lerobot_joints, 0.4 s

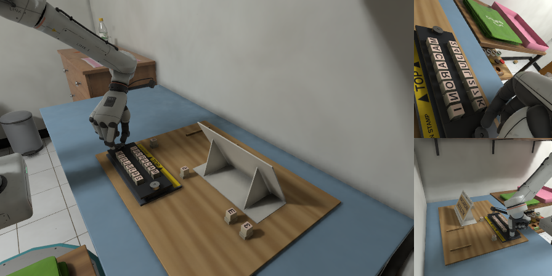R joints -11 23 106 -50 102 125, 484 -8 41, 0 0 -100, -76 -65 0, 9, tips 19 44 155, 25 85 156, 9 63 93, -15 59 83, -31 58 75. Torso joints 424. Base. Camera 295 -808 511, 51 71 -49, 82 -58 0
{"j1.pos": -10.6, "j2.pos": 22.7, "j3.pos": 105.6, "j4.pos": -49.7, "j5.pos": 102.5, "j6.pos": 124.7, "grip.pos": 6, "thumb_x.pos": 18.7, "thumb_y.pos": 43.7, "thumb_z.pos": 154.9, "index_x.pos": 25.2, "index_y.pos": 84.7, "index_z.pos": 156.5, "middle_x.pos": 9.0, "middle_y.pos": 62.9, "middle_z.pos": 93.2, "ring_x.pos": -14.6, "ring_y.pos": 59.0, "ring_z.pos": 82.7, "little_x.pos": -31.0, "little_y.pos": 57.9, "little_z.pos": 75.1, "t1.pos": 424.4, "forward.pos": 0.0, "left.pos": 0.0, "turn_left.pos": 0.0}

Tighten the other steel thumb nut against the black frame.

{"j1.pos": -8.9, "j2.pos": 24.8, "j3.pos": 102.6, "j4.pos": -47.3, "j5.pos": 106.0, "j6.pos": 128.6, "grip.pos": 0, "thumb_x.pos": 27.9, "thumb_y.pos": 61.8, "thumb_z.pos": 147.0, "index_x.pos": 28.0, "index_y.pos": 69.6, "index_z.pos": 149.5, "middle_x.pos": 9.0, "middle_y.pos": 64.0, "middle_z.pos": 90.9, "ring_x.pos": -14.4, "ring_y.pos": 59.9, "ring_z.pos": 81.2, "little_x.pos": -29.9, "little_y.pos": 58.4, "little_z.pos": 74.3, "t1.pos": 424.2, "forward.pos": 0.0, "left.pos": 0.0, "turn_left.pos": 0.0}
